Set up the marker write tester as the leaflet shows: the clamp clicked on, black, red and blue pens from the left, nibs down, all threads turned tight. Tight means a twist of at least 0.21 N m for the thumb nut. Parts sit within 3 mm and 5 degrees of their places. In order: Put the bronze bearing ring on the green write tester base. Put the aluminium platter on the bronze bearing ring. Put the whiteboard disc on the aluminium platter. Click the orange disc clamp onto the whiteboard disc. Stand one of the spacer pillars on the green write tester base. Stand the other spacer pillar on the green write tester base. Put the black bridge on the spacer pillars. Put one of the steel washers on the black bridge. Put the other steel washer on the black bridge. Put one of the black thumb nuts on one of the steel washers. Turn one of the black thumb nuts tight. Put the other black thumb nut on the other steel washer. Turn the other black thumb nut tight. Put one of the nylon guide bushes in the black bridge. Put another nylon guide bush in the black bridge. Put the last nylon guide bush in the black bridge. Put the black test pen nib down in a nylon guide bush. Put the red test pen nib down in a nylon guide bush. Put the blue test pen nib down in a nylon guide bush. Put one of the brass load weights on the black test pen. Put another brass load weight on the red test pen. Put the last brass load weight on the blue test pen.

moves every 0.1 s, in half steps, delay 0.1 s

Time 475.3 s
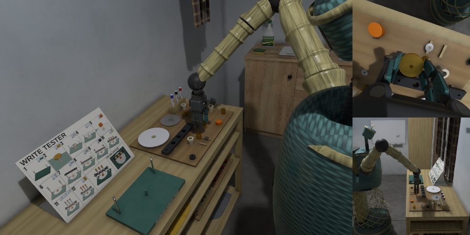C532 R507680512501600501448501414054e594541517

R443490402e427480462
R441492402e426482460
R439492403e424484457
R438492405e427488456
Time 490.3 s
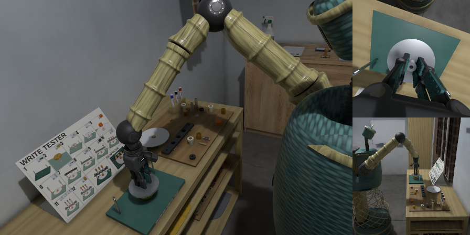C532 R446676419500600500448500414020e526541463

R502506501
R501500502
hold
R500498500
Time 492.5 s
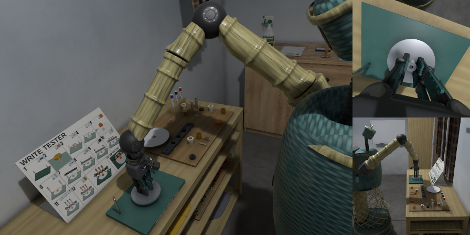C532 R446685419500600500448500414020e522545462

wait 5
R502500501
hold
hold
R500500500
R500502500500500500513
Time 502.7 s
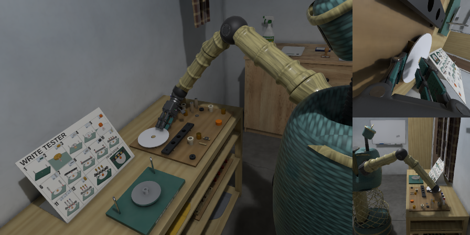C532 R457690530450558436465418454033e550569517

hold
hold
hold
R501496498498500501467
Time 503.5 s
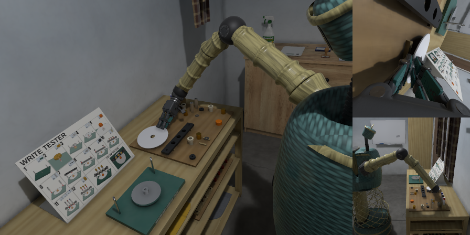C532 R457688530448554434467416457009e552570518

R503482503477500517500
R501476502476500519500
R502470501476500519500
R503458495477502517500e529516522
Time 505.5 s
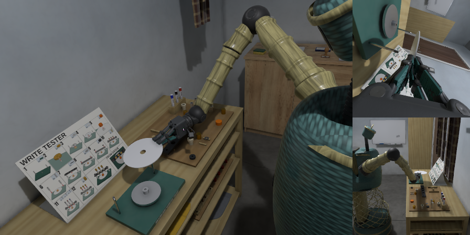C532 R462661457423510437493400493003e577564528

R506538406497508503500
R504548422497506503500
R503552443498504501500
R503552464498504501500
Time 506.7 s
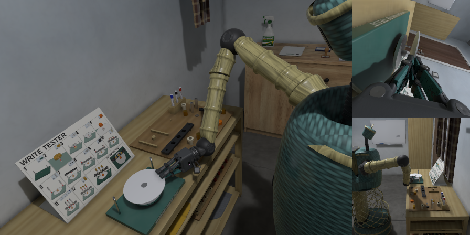C532 R464681431418506444495400497003e553583525

hold
hold
R501500498
R502504494
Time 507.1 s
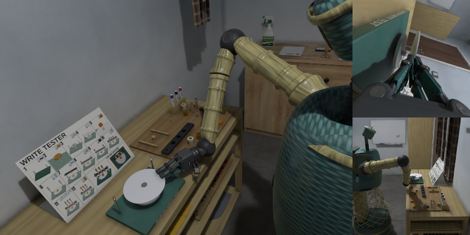C532 R464681431417506444495400497003e553584525

R500506492
R500506492
R501508496
R501510498
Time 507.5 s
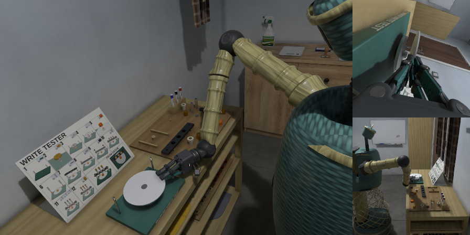C532 R464683430417506444495400497003e551585525

R500510500
R500510500
R501510498
R501510498
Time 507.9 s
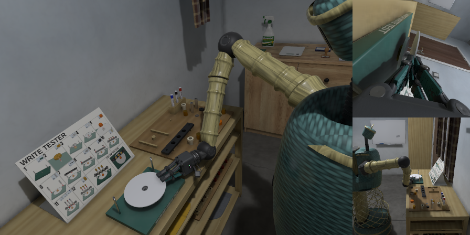C532 R464685430417506444495400497003e551587525

R500510500
R500510500
R500510500
R500498500500500500500
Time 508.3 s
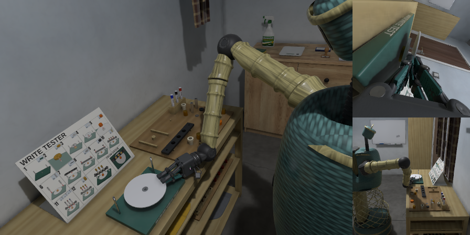C532 R464687430417504444497400497003e549590525

R500496500
hold
hold
R498500499500500500500
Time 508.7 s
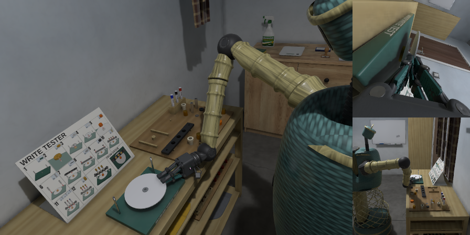C532 R464686430417505444496400497003e550589525

hold
R500498500
R500494500500500500500
R501490498
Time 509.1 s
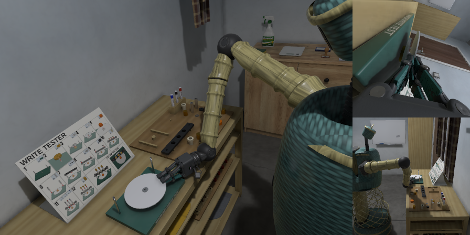C532 R464686430417506444495400497003e550588525

R501486498
R500486500
R500488500
hold
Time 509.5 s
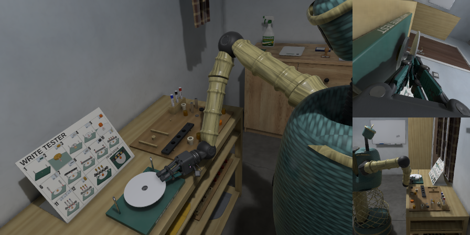C532 R464683430417506444495400497003e551586525

hold
R500498500
hold
hold
R501500498
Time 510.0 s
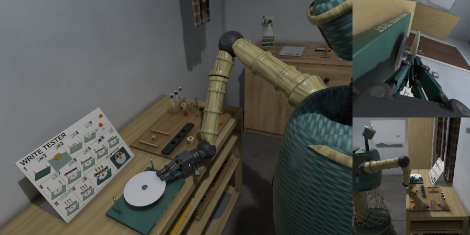C532 R464683430417506444495400497003e551586525

R501504498
R500508500
R500510500
R500510500
R500510500
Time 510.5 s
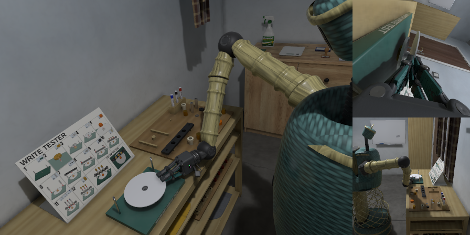C532 R464685430417506444495400497003e551587525

R500510500
R501510498
R501510498
R500506500
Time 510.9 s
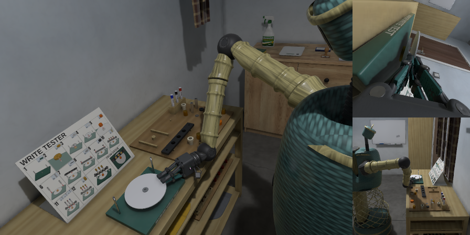C532 R464687430417506444495400497003e549589525

hold
hold
hold
hold
R501500498500500500519
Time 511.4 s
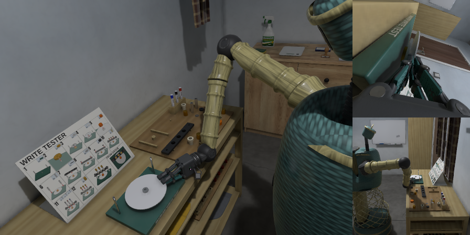C532 R464688430417506444495400497003e549589525

hold
hold
hold
hold
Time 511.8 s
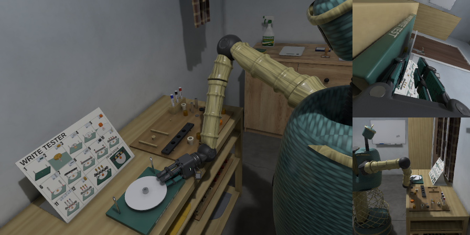C532 R464688430417506444495400497025e549589525

R502500501501500498500
R503500503503500495500
R509498506507500489500
R514498508510500484500
R520492511514500479500
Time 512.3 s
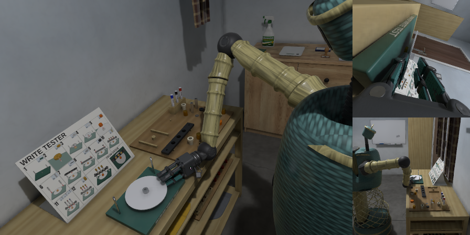C532 R465688431418512445490401493025e551583524

R526486517516500477500
R544476538513500483500
R565468560509498490500
R575472578508496492500
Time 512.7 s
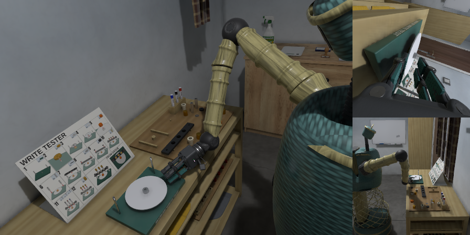C532 R473684437420528447477404484025e564567524

R573480585509496490500
R566484588512494487500
R563488591516492486500
R560492594521492483500
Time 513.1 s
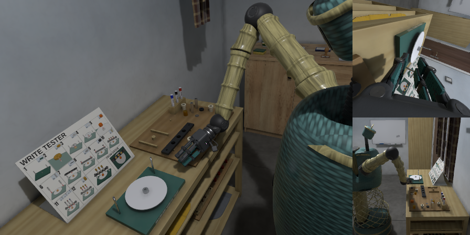C532 R487680453424537446471407477025e584560527

R558494596525492477500e549408449
R552494594526490474500e494386412
R548496591528488472500e453382388
R545498590528488472500e430396380
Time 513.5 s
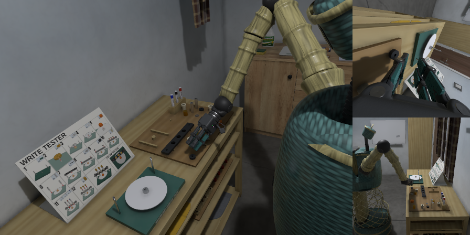C532 R501678476436558450459419458025e593536512

R541498587528488472500e417416383
R538500582528488472500e411436390
R535500579528490472500e410454396
R534502577528490472500e409470404
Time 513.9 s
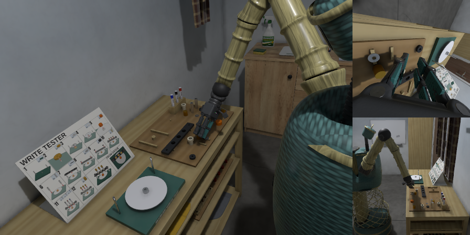C532 R510678495453578459449438440025e576522489

R532502577528488472500e407484412
R531502578528488472500e408494418
R531504578530488473500e410504425
R532504577528488472500
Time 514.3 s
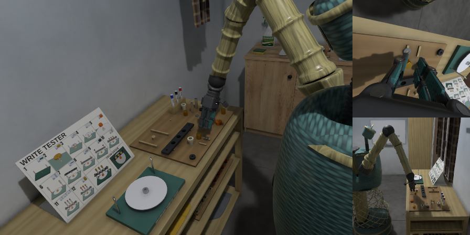C532 R516678510470591472445459427025e563520476

R532504577527490474500
R529506572525490476500
R526506565522492479500e431530463
R523508556519492482500
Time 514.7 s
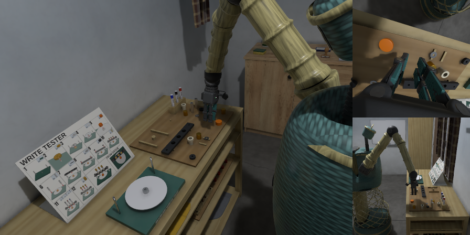C532 R523678526488599488446484418025e548524466

R519508544516494486500
R518508534511496488500
R512508526
R506508516
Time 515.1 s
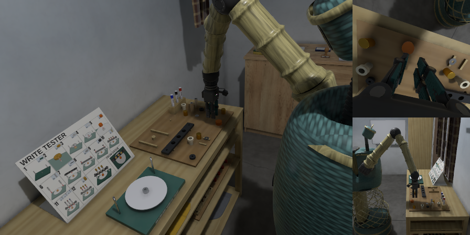C532 R528680537499600500448499414025e538529463

R504508507
hold
hold
hold
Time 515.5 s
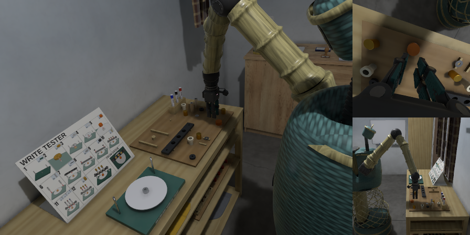C532 R529681539500600500448500414025e538530464

hold
R500500500500500500525
hold
hold
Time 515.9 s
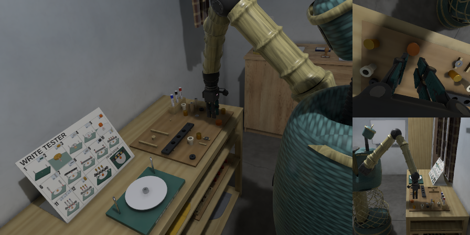C532 R529681539500600500448500414031e538530464

hold
hold
R505502495
R514504493
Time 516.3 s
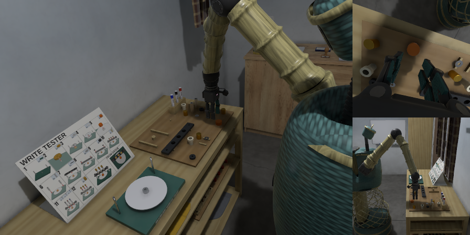C532 R529681539500600500448500414050e538530464

R526512488
R533520486
R526530486
R517534492e497514520
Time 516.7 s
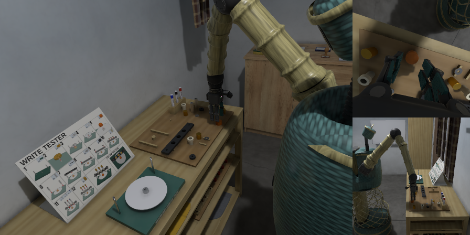C532 R535686536499600500449500414050e542529468

R507532496501500498500e490516516
R502524499e494512515
R501514498e497508512
R501510498e498506506
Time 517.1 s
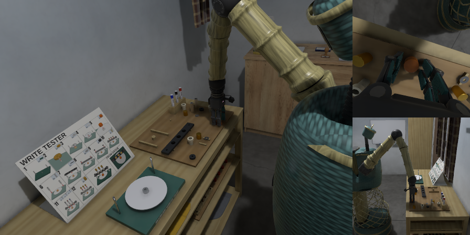C532 R536691536500600500449500414050e540532471

Re501502502
hold
hold
hold
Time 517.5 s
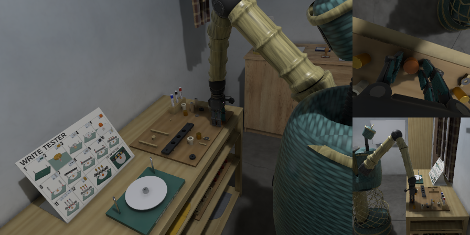C532 R536692536500600500449500414050e540532472

R500500500500500500460
R500500500500500500460
R500498500500500500460
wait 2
R500500500500500500460
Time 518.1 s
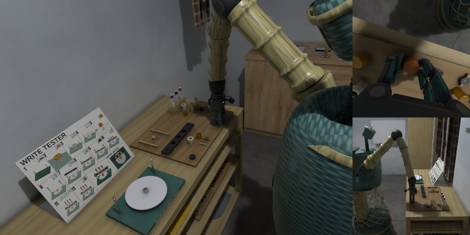C532 R536692536500600500449500414040e540532472

R500500500500500500490
R500500500500500500490
R501500498500500500490
R501494498
R499484498
R491472487
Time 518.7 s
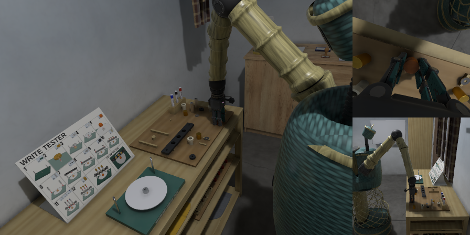C532 R536691536500600500449500414034e541532472

R480466474
R465466454e480482435
R451470435e473484421
R440476422e473488414
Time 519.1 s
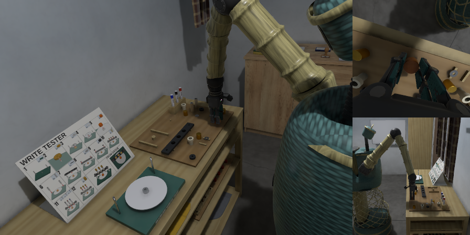C532 R532685530500600500448500414034e539528462

R436482415e473492412
R436484415
R434488414e498486435
R434488414e518476461
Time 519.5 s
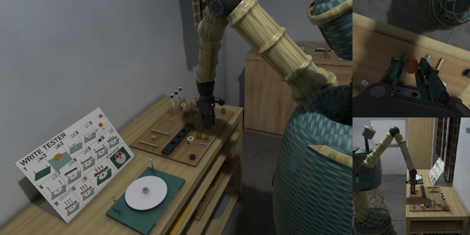C532 R516680510501600501448501414034e533525439

R436490415e524476473
R434490414e518480472
R434492412e515484475
R434490412e517484484
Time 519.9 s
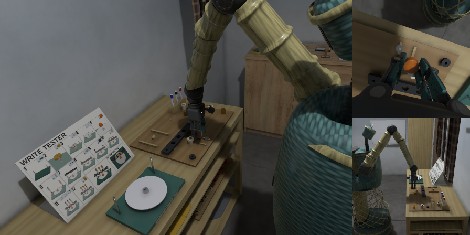C532 R504679494501600501448501414034e536522433

R434492414e517488492
R434492414e514490495
R432494414e507494498
R434494414e502498501
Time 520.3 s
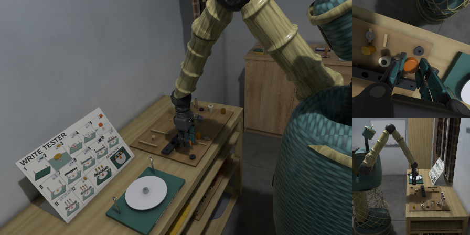C532 R490677475501600501449501414034e538520429

R434496414e499502504
R434496414e496504507
R434496414e491508510
R434498414e487512511
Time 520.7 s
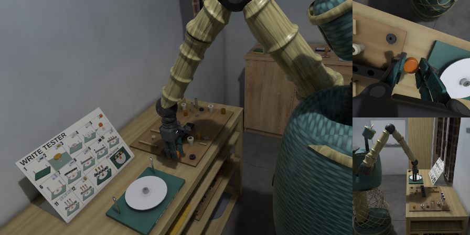C532 R475676457501600501449501414034e538520427

R434498414e484516514
R435498417e480518520
R438500420e475520523
R445502428e475522516
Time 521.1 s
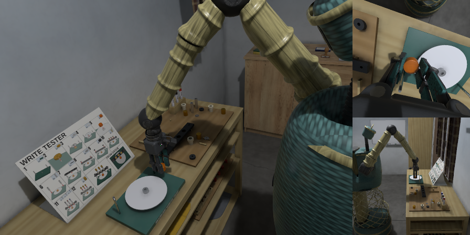C532 R461676438501600501449501414034e534523429

R452504438e475522508
R462504449e479522509
R469504459e482520514
R477506471e484516512
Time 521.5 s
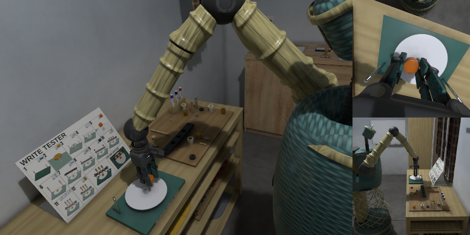C532 R450676424501600501449501414034e528528431

R483506479e487512509
R490506485e490510506
R495504495
R500502500
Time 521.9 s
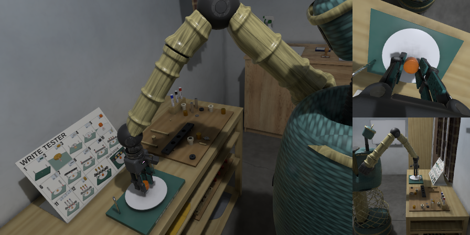C532 R446678419500600500449500414034e525531433

hold
hold
hold
R500502500
R500506500
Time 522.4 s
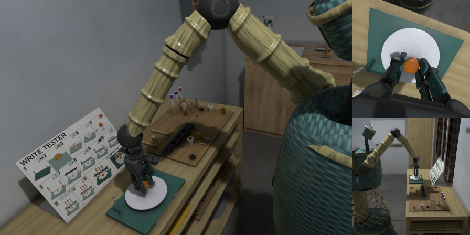C532 R446678419500600500449500414034e525531433

R499510502
R499510502
R500510500
R502510499
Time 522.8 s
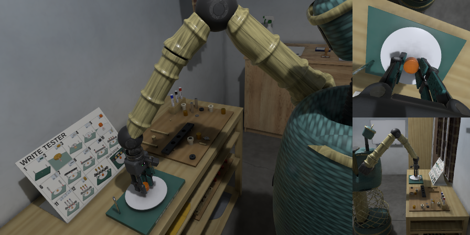C532 R446680420500600500449500414034e524533433

R502510499
R500510500
R500510500
R500510500
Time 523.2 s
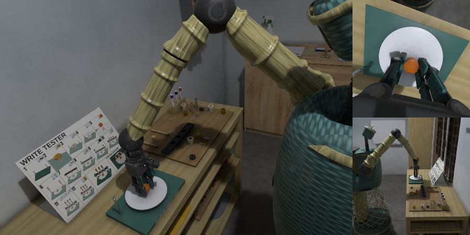C532 R446682420500600500449500414034e523533432

R501508498
hold
R500500500
hold
hold
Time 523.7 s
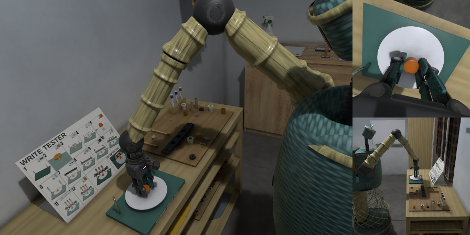C532 R446684420500600500449500414034e522534432

R500504500
R500510500
R500514500
R500516500
R500518500
